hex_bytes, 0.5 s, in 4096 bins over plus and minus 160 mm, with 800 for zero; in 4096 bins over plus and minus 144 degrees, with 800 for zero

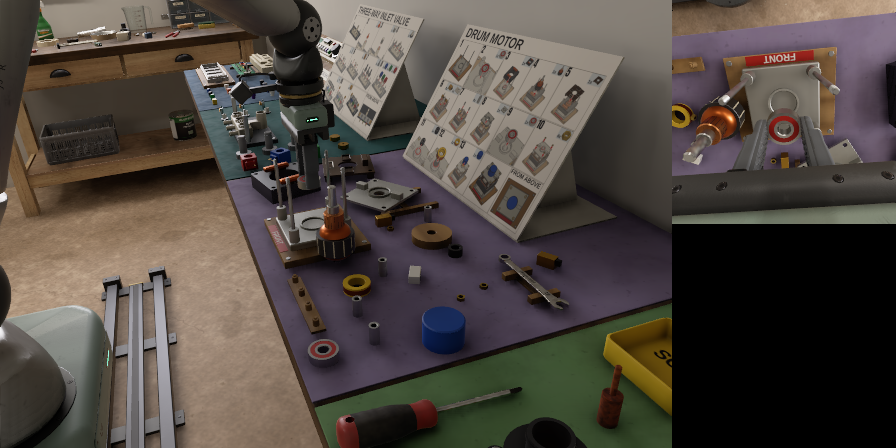R -66 331 810, 0 100 0, -30 0 95, 33. Camera 442, -3 46 89, 100 7 0

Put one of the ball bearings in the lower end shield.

801803AB0800800800C9F
